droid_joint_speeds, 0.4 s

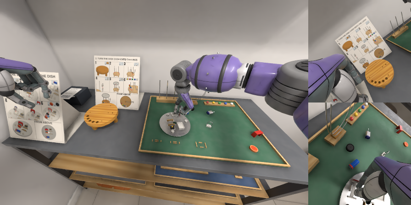R joints 125 26 -104 77 93 -90 148, 577 -118 49, 3 43 -90, -14 -89 -43, 0, tips 15 43 124, 16 58 125, 6 44 74, -10 41 66. L joints 130 89 -69 124 90 -82 28, 421 332 250, 1 0 -100, -99 15 -1, 16, tips 15 -25 124, 15 -69 126, 7 -44 74, -10 -40 66. Torso joints 387. Base. Head 0 39. Camera 186 0 427, 78 0 -63, 0 -100 0

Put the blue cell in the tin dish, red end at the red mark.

[0.15, 0.08, -0.02, 0.14, -0.06, 0.02, -0.38, 0.73, 0.000, -0.053, 0.000, -0.002, 0.042, 0.000, 0.000, 0.000, 0.000, 0.000, 0.000, 0.000, 0.00, 0.00, 0.00, 0.00, 0.00, 0.00, 0.00, 0.83, 0.000, 0.000, 0.000, 0.000, 0.000, 0.000, 0.000, 0.000, 0.000, 0.000, 0.000, 0.000, 0.001, 0.000, 0.000, 0.000, 0.00, 0.00]
